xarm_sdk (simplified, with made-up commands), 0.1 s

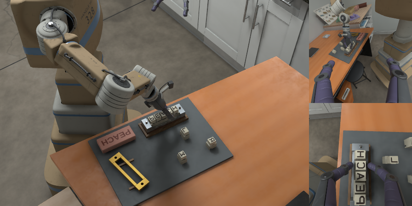R 387 -246 817, 39 20 -90, 48 -88 2, 35, tips 0 -26 146, 0 26 146. L 387 100 1029, -30 -79 -54, -85 48 -23, 126, tips 0 75 146, 0 -74 147. Base. Camera 398 -1278 2137, -4 63 -78, 100 4 -2
right.set_servo_cartesian([386.6, -246.1, 817.3, 178.7, -26.0, 29.4])
right.set_gripper_position(238)
right.move_thumb(0.0, -26.1, 146.0)
right.move_index(0.0, 25.7, 146.4)
left.set_servo_cartesian([386.6, 99.5, 1029.0, -157.1, -54.2, -138.5])
left.set_gripper_position(850)
left.move_thumb(0.0, 74.6, 146.0)
left.move_index(0.0, -74.1, 146.5)
base.move(0.0, 0.0, 0.0)

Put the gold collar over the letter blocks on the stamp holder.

right.set_servo_cartesian([381.7, -254.7, 830.5, 178.8, -26.0, 26.6])
right.set_gripper_position(240)
right.move_thumb(0.0, -26.7, 146.0)
right.move_index(0.0, 26.1, 146.4)
left.set_servo_cartesian([386.6, 99.7, 1029.0, -157.1, -54.2, -138.6])
